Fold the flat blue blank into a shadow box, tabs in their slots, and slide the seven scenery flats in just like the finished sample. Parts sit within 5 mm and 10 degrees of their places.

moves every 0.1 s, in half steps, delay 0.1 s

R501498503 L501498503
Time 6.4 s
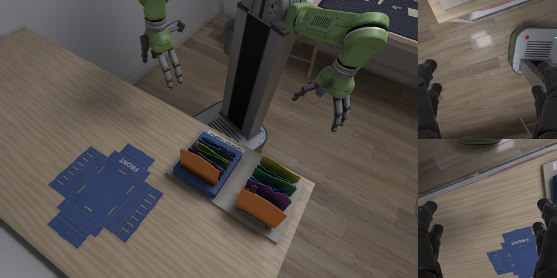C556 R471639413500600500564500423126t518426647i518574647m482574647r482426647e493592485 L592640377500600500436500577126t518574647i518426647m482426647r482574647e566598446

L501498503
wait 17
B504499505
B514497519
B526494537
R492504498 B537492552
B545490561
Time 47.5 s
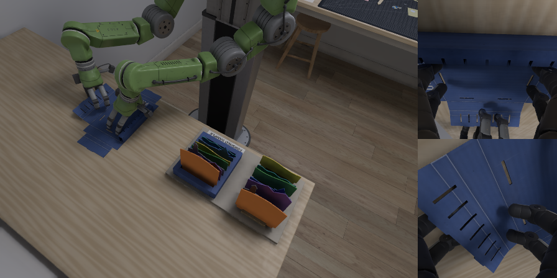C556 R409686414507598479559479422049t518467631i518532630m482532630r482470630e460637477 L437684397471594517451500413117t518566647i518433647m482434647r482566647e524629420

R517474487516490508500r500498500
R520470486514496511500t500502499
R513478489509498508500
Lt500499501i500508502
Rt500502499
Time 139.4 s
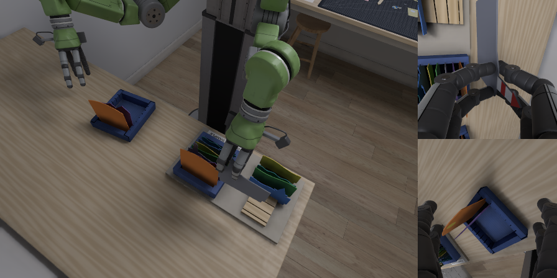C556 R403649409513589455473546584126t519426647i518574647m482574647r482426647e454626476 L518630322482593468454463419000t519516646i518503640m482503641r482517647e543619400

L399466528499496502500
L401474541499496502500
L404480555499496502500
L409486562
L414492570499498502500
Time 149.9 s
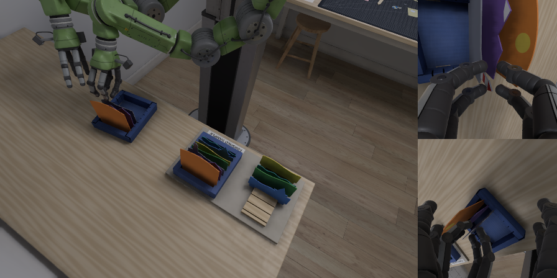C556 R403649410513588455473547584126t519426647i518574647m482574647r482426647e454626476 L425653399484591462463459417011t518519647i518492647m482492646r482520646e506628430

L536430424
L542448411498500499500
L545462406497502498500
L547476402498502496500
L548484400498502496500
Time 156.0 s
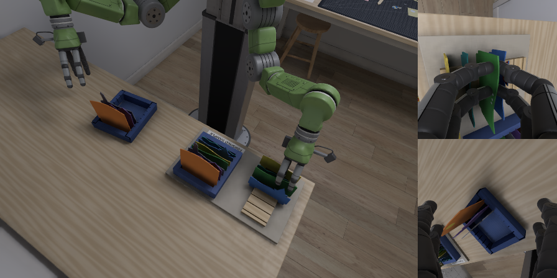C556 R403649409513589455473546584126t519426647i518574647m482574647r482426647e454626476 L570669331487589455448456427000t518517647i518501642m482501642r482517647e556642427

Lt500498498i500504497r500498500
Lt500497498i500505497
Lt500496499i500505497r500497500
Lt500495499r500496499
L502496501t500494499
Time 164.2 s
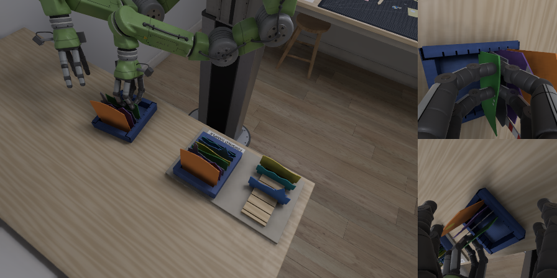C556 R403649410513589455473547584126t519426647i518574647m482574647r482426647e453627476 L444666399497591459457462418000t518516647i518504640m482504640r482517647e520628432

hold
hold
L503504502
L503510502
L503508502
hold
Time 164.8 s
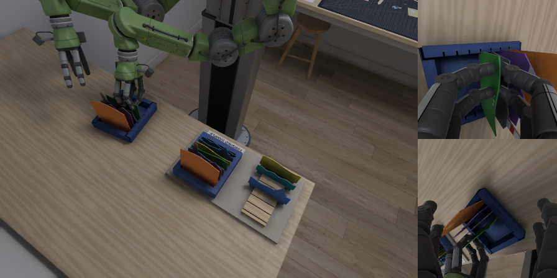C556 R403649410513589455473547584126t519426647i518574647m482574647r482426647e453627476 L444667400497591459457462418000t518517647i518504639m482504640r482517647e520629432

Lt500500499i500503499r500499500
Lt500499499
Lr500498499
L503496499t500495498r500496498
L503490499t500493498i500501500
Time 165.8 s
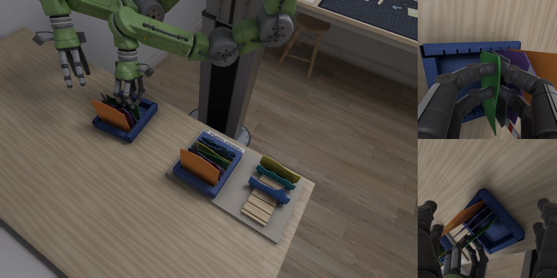C556 R403649410513589455473547584126t519426647i518574647m482574647r482426647e453627476 L444667399497591459457462418000t518517647i518504640m482504640r482517647e520629432

Lt500499500r500497500
Lt500497498
Lr500495499
Lr500494498
hold
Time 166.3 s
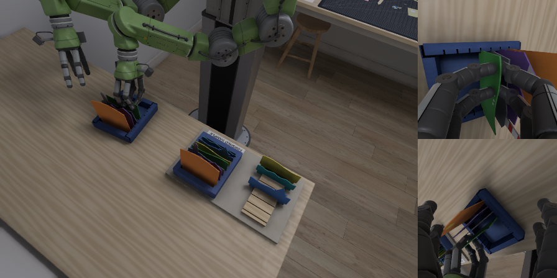C556 R403649410513589455473547584126t519426647i518574647m482574647r482426647e453627476 L444667399497591459457462418000t518517647i518504640m482504640r482517647e520629432

L502500501
hold
L503498502501500503500
L504496500501500505500
L505496499501498505500
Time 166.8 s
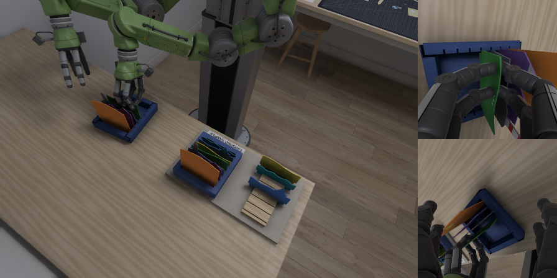C556 R403649410513589455473547584126t519426647i518574647m482574647r482426647e453627476 L444667400496591459457462418000t518517647i518504640m482503640r482517647e521629432

hold
hold
hold
L503506502
L503510502
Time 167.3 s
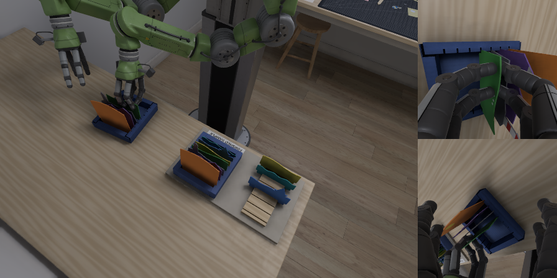C556 R403649410513589455473547584126t519426647i518574647m482574647r482426647e453627476 L444666399495591460459461418000t518518647i518504640m482503640r482517647e522630432

L503508502
hold
hold
hold
L503508499
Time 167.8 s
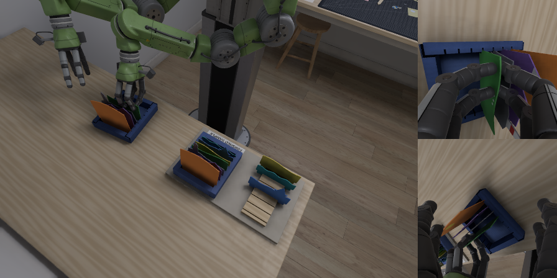C556 R403649410513589455473547584126t519426647i518574647m482574647r482426647e453627476 L444668400495591460459461418000t518518647i518504640m482503640r482517647e522630432

L503516499
L503516499
L502510501
hold
hold
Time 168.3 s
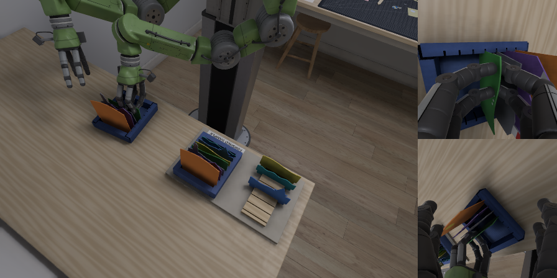C556 R403649410513589455473547584126t519426647i518574647m482574647r482426647e453627476 L444672399495591460459461418000t518518647i518504640m482503640r482517647e522631432

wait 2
Lt500506500i500494503m500494503r500503500
Lr500504500
Lt500506499i500494503m500494503
Lt500501500i500496502m500497502r500501500
Lt500498500i500498501r500499500
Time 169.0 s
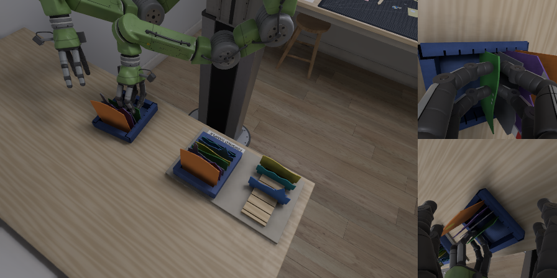C556 R403649410513589455473547584126t519426647i518574647m482574647r482426647e453627476 L444671399495591460459461418009t518524646i518499643m482498643r482520647e522631432

Li500499501
Lt500498500i500498502m500498502
Lt500498500i500497502m500497502
Li500497502m500497502r500501500
Li500497502m500497501
Li500497501
hold
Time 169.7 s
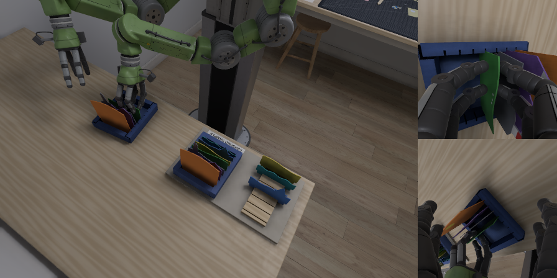C556 R403649410513589455473547584126t519426647i518574647m482574647r482426647e453627476 L444671399495591460459461418012t518520646i518492646m482492647r482520647e523631432

hold
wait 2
L504468498e496496500
L506436490e489484496
L513422470
L524422449
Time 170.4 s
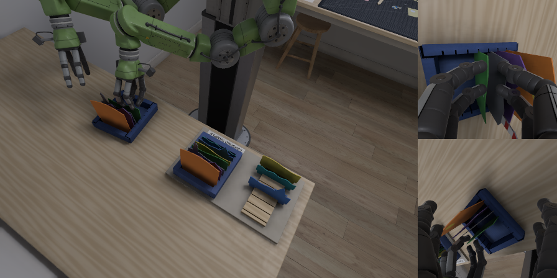C556 R403649410513588455473547584126t519426647i518574647m482574647r482426647e453626476 L446658395495591460459461418012t518520646i518492646m482492647r482520647e521628431

L534434427
L538448413500502500500
L542464406
L544474403501502503500
L545482401501502503500
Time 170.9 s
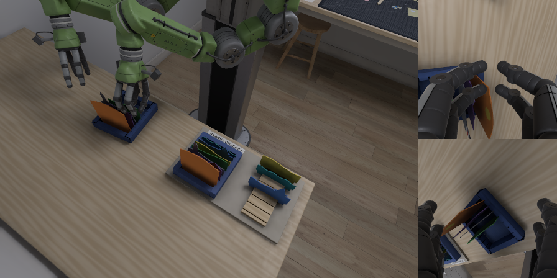C556 R403649410513588455473547584126t519426647i518574647m482574647r482426647e453626476 L455648373493592461458462418012t518520646i518492646m482492647r482520647e524624423

L544486403499502502500
L542492402499502502500
L543494400499502502500
L547496402499502502500
L550498404501502503500
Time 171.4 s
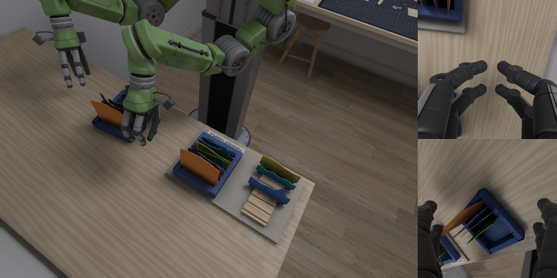C556 R403649410513588455473547584126t519426647i518574647m482574647r482426647e453626476 L466646346491592462457462418012t518520646i518492646m482492647r482520647e526624412

L555498407501502503500
L564496412499502502500
L573494420499502502500
L581494430501504503500
L591492445
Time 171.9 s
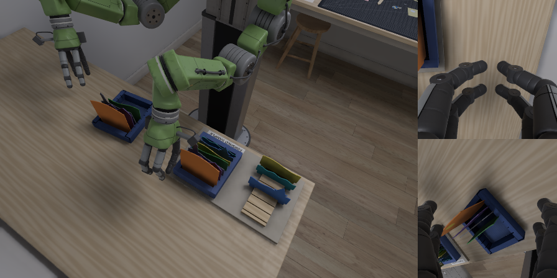C556 R403649410513589455473547584126t519426647i518574647m482574647r482426647e453626476 L484646322488592464455462419012t518520646i518492646m482492647r482520647e531623402

L599492463499502502500
L606490486501502503500
L608490506501504503500
L604490525
L600490539502502501500
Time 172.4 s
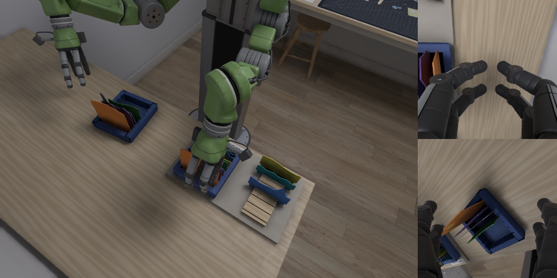C556 R403649410513589455473546584126t519426647i518574647m482574647r482426647e453626476 L514643320484592464454461420012t518520646i518492646m482492647r482520647e543624405

L597490548502502501500
L594492556502502501500
L591496562502502501500
L591500562503502499500
L592506560504502500500
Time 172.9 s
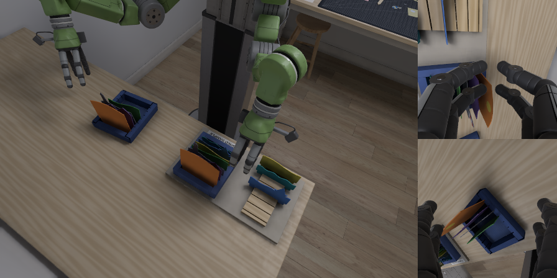C556 R403649410513589455473546584126t519426647i518574647m482574647r482426647e453626476 L540642335482592465453461421012t518520646i518492646m482492647r482520647e553626420

L590516560503504502500
L586530558
Re500498500 L579546554503502499500e499524544
L565564543
L549578531
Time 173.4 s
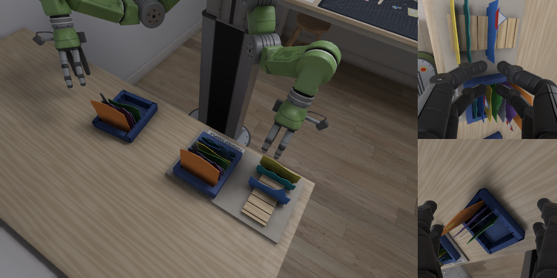C556 R403650410513589455473546584126t519426647i518574647m482574647r482426647e453626476 L559651348480592467451461422012t518520646i518492646m482492647r482520647e554631434

L530578520
L513568510
L502540504
hold
L501500503
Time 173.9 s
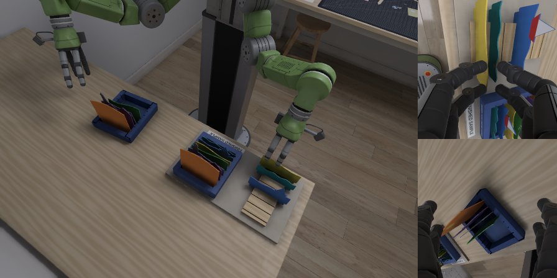C556 R403649409513589455473546584126t519426647i518574647m482574647r482426647e453626476 L563665350480592467451462422012t518520646i518492646m482492647r482520647e552635439

hold
hold
hold
L502516501499498502500
L502532504
L503530507
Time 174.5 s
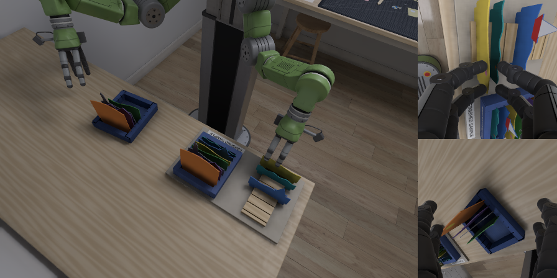C556 R403649409513589455473546584126t519426647i518574647m482574647r482426647e453626476 L563669350480592467452461421012t518520646i518492646m482492647r482520647e552636440

L503518507
L502508504
hold
L501500503
hold
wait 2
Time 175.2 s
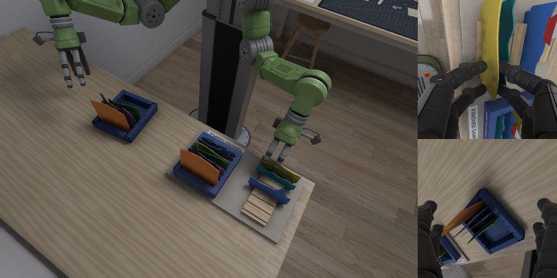C556 R403649410513589455473546584126t519426647i518574647m482574647r482426647e453626476 L563672351480592467452461421012t518520646i518492646m482492647r482520647e551637441

Lt500496500i500507497m500507497r500497499
hold
Li500507497m500507497r500497500
Li500505497m500505497
hold
Li500503498m500504498
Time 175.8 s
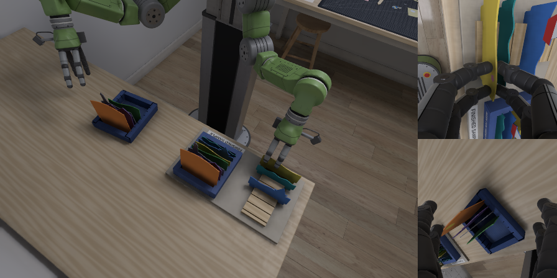C556 R403649409513589455473546584126t519426647i518574647m482574647r482426647e453626476 L563672351480592467452461421000t518516647i518500642m482500643r482517647e551637441

Li500503498m500505497
Li500503498
Lt500498499i500504497
Lt500497499r500499499
Li500504497r500498499
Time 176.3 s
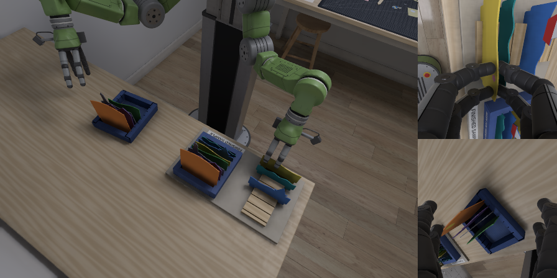C556 R403649409513589455473546584126t519426647i518574647m482574647r482426647e453626476 L563672351480592467452461421000t518517647i518503640m482502641r482517647e551637441

Lt500496499i500505497
L502496501
L502486501
L502472501
L499452502
L497432501
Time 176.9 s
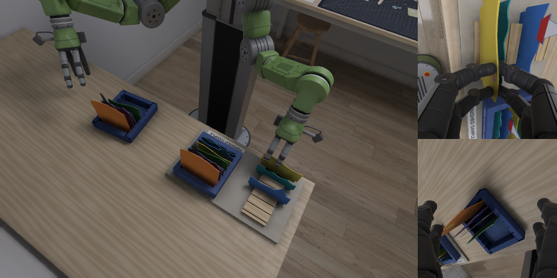C556 R403649409513589455473546584126t519426647i518574647m482574647r482426647e453626476 L563664351480592467452461421000t518516647i518503639m482502641r482517647e552635440

L489414496t500499500r500499500
L478406489r500498500
L463408480t500498499
L502498501500500500500t500497498r500496499
Lt500496498r500495499
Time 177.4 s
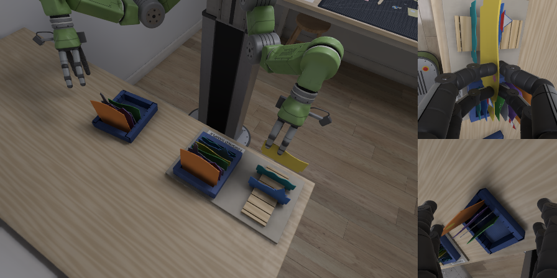C556 R403649409513589455473546584126t519426647i518574647m482574647r482426647e453626476 L559649349481592467452461421000t518517647i518504639m482503641r482517647e554630433

Lt500495497r500495498
hold
L501502503
hold
L494486494
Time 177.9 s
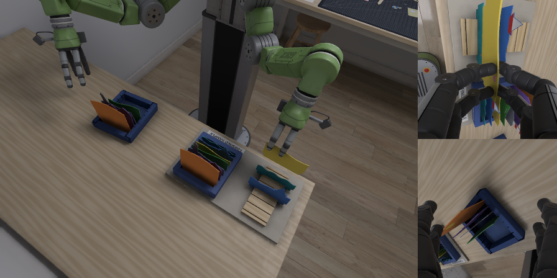C556 R403649410513589455473546584126t519426647i518574647m482574647r482426647e453626476 L561651350480592467452461421000t518517646i518504639m482503641r482516647e553631435

L487466483
L472456465
L458456445500498500500
L446458435499496502500
L435460433499496502500
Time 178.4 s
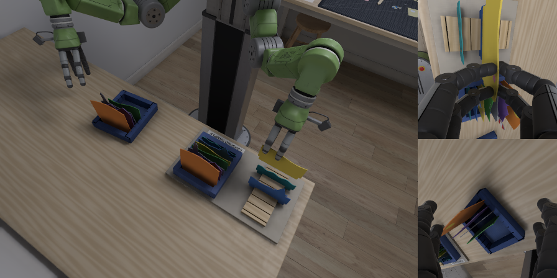C556 R403649410513589455473546584126t519426647i518574647m482574647r482426647e453626476 L551641338481592467453461421000t518517646i518504639m482503641r482516647e555627422

L422464451
L407468480497496501500
L402472509497496501500
L401476529
L403480542499498502500
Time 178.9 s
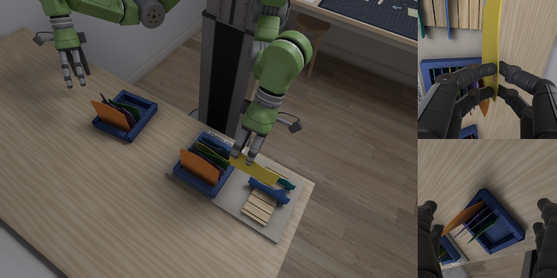C556 R403649409513589455473546584126t519426647i518574647m482574647r482426647e454626476 L527634334482592465455461419000t518517646i518504639m482503641r482516647e550624415

Re498502499 L408484550e481488524
L411488556e484488527
Re498502499 L411490559502498501500e484494523
L414494563
L414494563
